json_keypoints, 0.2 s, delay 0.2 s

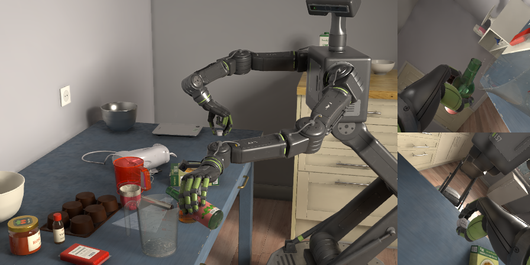R 455 -25 120, -1 0 -100, -100 8 1, 19, tips 15 27 124, 24 61 125, 7 62 125, -10 43 56, -22 42 51. L 577 753 148, 9 66 -74, -47 -63 -62, 32, tips 19 -18 124, 24 -62 125, 4 -68 125, -12 -72 121, -28 -67 109. Camera 588 2037 753, -2 -96 -29, -100 3 -1
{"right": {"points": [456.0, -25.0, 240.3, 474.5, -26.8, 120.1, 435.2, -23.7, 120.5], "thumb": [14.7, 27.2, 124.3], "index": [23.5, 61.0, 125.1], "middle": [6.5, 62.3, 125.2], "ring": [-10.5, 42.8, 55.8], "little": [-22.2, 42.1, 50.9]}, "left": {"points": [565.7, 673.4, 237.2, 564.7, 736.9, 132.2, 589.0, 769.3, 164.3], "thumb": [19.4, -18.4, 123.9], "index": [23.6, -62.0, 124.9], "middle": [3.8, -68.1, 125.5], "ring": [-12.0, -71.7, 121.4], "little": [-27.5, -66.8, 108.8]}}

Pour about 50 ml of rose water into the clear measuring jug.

{"right": {"points": [455.9, -25.3, 240.4, 466.9, -26.4, 120.3, 442.7, -24.5, 120.5], "thumb": [17.2, 49.2, 117.3], "index": [21.5, 50.7, 121.8], "middle": [5.9, 51.9, 120.8], "ring": [-10.2, 42.2, 56.1], "little": [-21.8, 42.1, 50.8]}, "left": {"points": [556.9, 680.8, 247.1, 575.9, 732.6, 139.0, 589.9, 759.5, 160.7], "thumb": [19.5, -62.8, 106.8], "index": [20.1, -39.1, 116.0], "middle": [4.0, -55.3, 121.1], "ring": [-11.8, -67.2, 120.4], "little": [-26.9, -64.6, 108.4]}}
